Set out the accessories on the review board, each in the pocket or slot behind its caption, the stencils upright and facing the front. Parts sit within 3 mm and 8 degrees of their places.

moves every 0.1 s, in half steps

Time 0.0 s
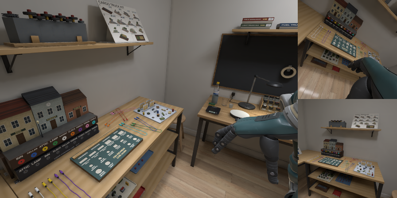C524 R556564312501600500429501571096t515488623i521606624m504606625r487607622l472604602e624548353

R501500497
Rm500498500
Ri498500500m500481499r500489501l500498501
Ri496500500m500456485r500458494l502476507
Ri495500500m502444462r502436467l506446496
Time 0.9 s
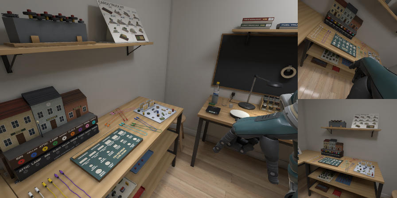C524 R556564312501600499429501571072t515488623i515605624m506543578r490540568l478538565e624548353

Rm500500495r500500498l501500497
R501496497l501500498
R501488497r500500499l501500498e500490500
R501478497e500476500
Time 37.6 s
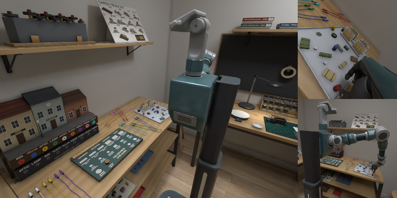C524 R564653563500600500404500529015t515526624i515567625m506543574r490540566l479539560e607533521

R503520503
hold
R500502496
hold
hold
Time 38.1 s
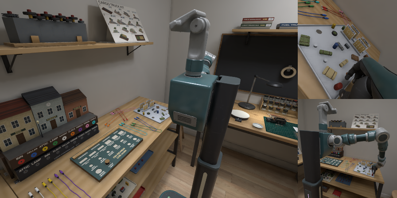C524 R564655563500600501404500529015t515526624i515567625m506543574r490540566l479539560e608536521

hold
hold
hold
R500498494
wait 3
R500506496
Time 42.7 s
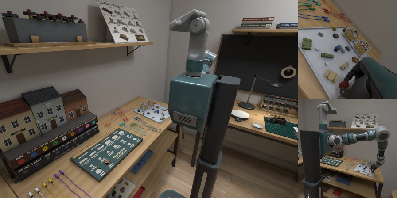C524 R562653559500600501404500528006t515531624i516558625m507545564r490542557l479541552e608533520

R446486428500494500500
R435494415500492500500
R427496407500490500500
R427498407500490500500
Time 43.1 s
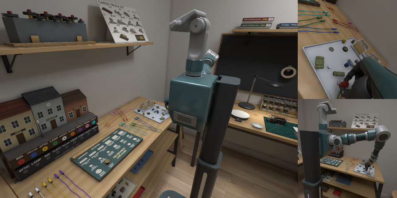C524 R548651544500600501403500522006t515531624i516558625m507545564r490542557l479541552e611533519

R427498407500490500500
R427498406500490500500
R427498406500490500500
R427498406498490501500
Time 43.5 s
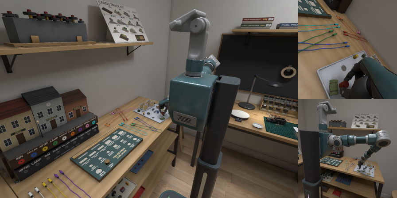C524 R533651526501600501401500516006t515531624i516558625m507545564r490542557l479541552e615542519

R427498406498490501500
R427498406501492502500
R427498407501492502500
R427498407500490500500
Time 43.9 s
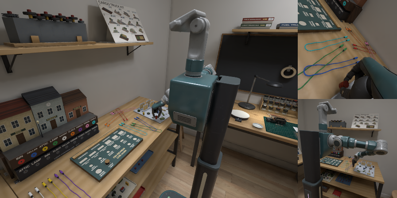C524 R518651508500600501401500510006t515531624i516558625m507545564r490542557l479541552e614559521

R427498407500490500500
R427498406500490500500
R426498408501492502500e440616492
R427498407500490500500
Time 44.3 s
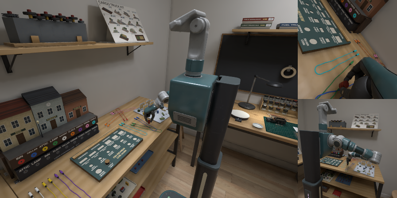C524 R503650489500600501400500504006t515531624i516558625m507545564r490542557l479541552e604584521

R427498407500490500500
R427498407500490500500
R427498407500492500500
R427498407500492500500
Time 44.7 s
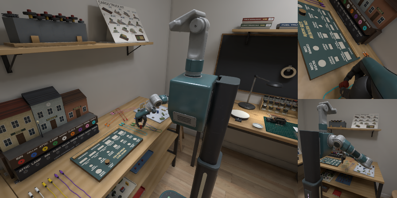C524 R488650471500600500400500497006t515531624i516558625m507545564r490542557l479541552e586605516

R427496406501490502500e396566460
R427498407501490502500e394554456
R429498407500490500500e395544452
R429498407500492500500e396538444
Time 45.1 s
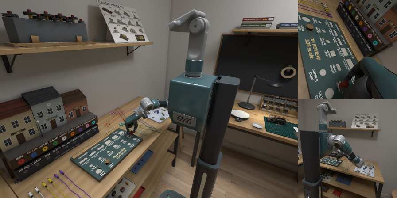C524 R473650453501600500400501490006t515531624i516558625m507545564r490542557l479541552e564617507

R429498407500490500500
R427498407500490500500
R427498407500490500500t502509497i501493498r500501499
R427498407501492502500
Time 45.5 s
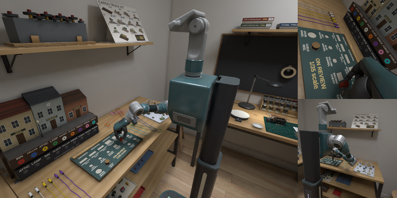C524 R458649435501600500401501484006t516531624i516558626m507545564r490542557l479541552e544622494

R427498407501492502500
R427496407501490502500
R427496407498490501500e419484432
R427498407498490501500
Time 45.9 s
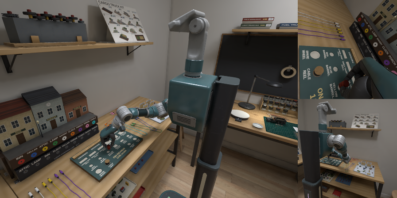C524 R443649416501600500403501477005t517532624i516559626m507545564r490542557l479541551e527621480

R431498410500492500500e423466437
R435500411501492502500e418446451
R440500424501492502500e420434468
R449504436498494501500e432436472
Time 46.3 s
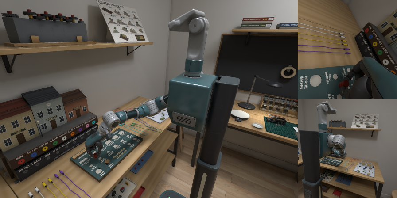C524 R430649400501600501404501471005t517532624i516559626m507545564r490542557l479541551e511611469

R464514456498496501500t499508498i501492497e454452479
R480524473e472468487
R494526489e487482499
R499518498e492490503
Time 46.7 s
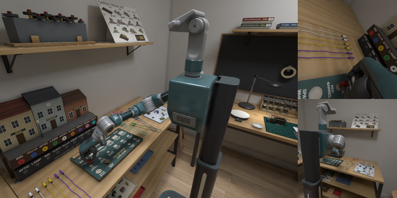C524 R426653394501600500405501470005t516532624i516559625m507545564r490542557l479541551e504604466

R502510499e497494503
Re501498502
hold
hold
hold
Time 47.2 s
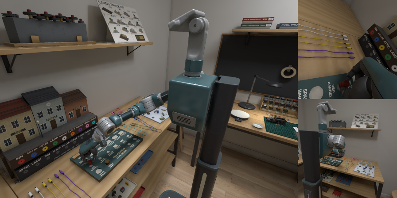C524 R426654395501600500405500470005t515532624i516559625m507545564r490542557l479541551e503603467

hold
R503500501
R503500503
hold
hold
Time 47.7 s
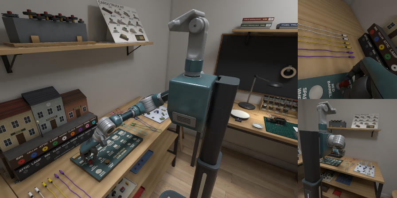C524 R426654395501600500405500470005t515532624i516559625m507545564r490542557l479541551e504603467

hold
R501502497
R501506497e492490503
R501508497e491486503
R500508500e491484505
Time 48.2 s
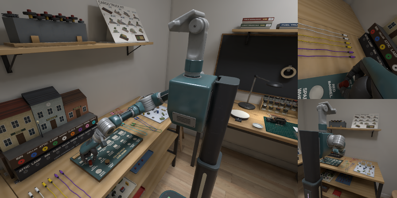C524 R426655395500600500405500470005t515532624i516559625m507545564r490542557l479541551e503602467

R502508499
R502508499
R502506499
R502506499
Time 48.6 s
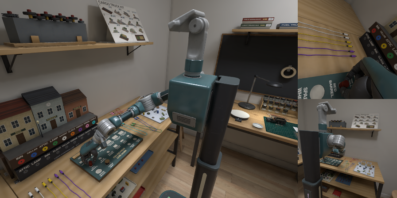C524 R426657395500600500405500470005t515532624i516559625m507545564r490542557l479541551e502601467

R502504499
R502504499
R502502499
hold
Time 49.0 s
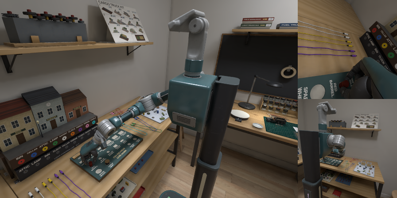C524 R426658395500600500405500470005t515532624i516559625m507545564r490542557l479541551e503602467

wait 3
Rt501504499i501496499
Rt501500500i500499500
Rt500499500i500501500
Rt500498500i500502500
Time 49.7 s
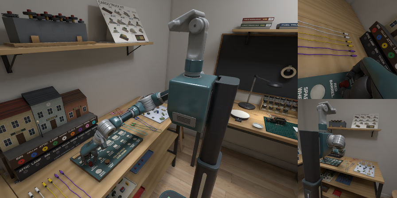C524 R426658395500600500405500470008t516530624i516560626m507545564r490542557l479541551e503602467

Rt500498500i500502500
Rt500498500i500503500
Ri499504500m500500502r500499501l500500501
Rt499500500m500498504r500499504l500499504
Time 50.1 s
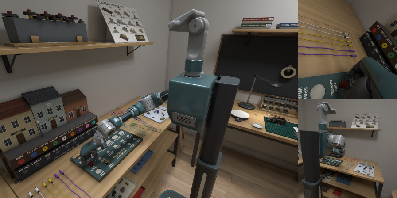C524 R426658395500600500405500470011t516528624i515564626m507545565r490542557l478541552e503602467

Rm500499503l500499503
Rm500498505r500499507l501498506
Rm500498504
Rm500498504r500499505l501499504
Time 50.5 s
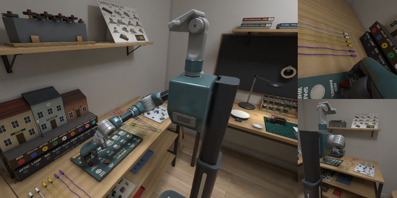C524 R426658395500600500405500470010t515529624i515565626m507542570r490540564l479539558e503602467

Rm500500502r500500502
Rm500501502
hold
R502498499m500501502
R502488499
R505476502
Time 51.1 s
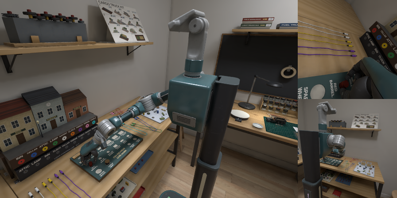C524 R426657395500600500405500470011t515529624i515565626m507543573r490540566l479539559e502602467

R513460519m499501501
R525452538t500498500i500502499
R541456566
R557468585i500502500e540492596
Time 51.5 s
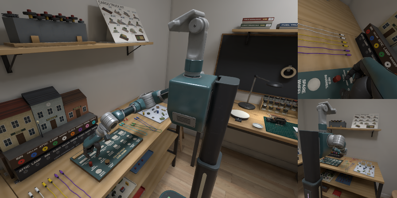C524 R430649402500600500405500470013t515527624i515566625m506544574r490540566l479539559e505600477

R565484600499502498500e553494604
R567492601e563494600
R567500601e571496595
R566502599502500499500e578494591
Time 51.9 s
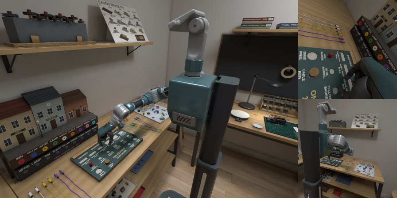C524 R443647422500600500404500471014t515527624i515567626m506544574r490540566l479539559e517599497

R565502600502502499500e582490585
R565502600e587484581
R565500600e594480574
R565502600e598474568
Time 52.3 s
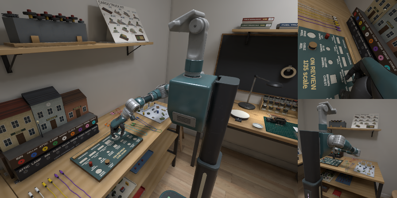C524 R456647443500600500404500472014t515527624i515567626m506544574r490540566l479539559e535596513

R565502600500502500500e602468563
R565502600e604462556
R565502600e605458548
R564500598
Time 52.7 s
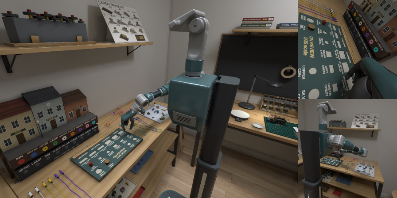C524 R469648464499600500404499473014t515527624i515567626m506544574r490540566l479539559e556589524

R564502598499502498500
R563500600
R565502600500502500500
R565500600
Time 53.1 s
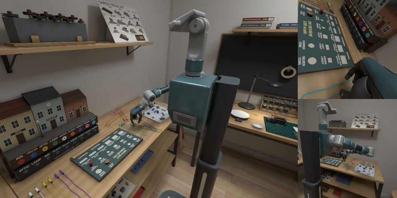C524 R482648484500600500404500474014t515527624i515567626m506544574r490540566l479539559e577580529

R565502600502502499500
R565500600
R565502600
R565500600500502500500
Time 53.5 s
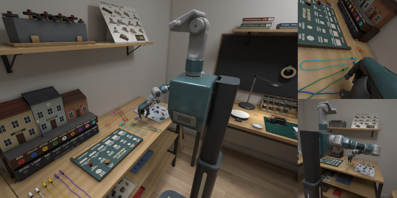C524 R495648505500600501403500474014t515527624i515567626m506544574r490540566l479539559e594571528

R565502600
R564500598
R564500598
R564500598500502500500
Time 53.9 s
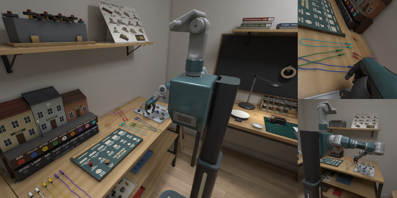C524 R509649525500600501403500475014t515527624i515567626m506544574r490540566l479539559e605564525

R564502598
R561500595
R555500584
R546502573
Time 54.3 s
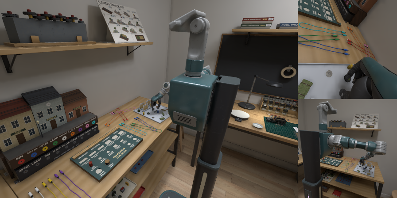C524 R521649545500600500403500476014t515527624i515567626m506544574r490540566l479539559e610561523

R536516551
R522526530502502499500
R509526512
R503518501
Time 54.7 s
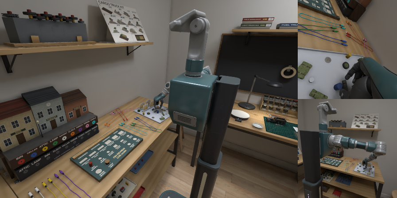C524 R526654553500600500403500477014t515527624i515567626m506544574r490540566l479539559e609563523

R501510497
hold
hold
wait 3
R499496496
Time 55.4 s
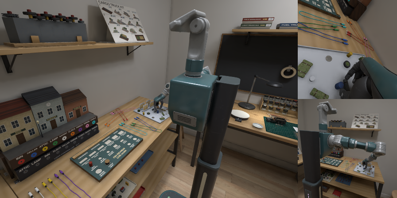C524 R526655553500600501403500477014t515527624i515567626m506544574r490540566l479539559e609563524

R498496494
hold
hold
hold
R501506497
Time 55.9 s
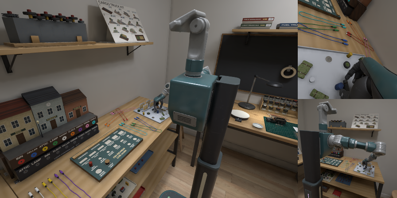C524 R526655552500600501403500477014t515527624i515567626m506544574r490540566l479539559e609563524

R501516497
R500526496
R499530496
R499526496
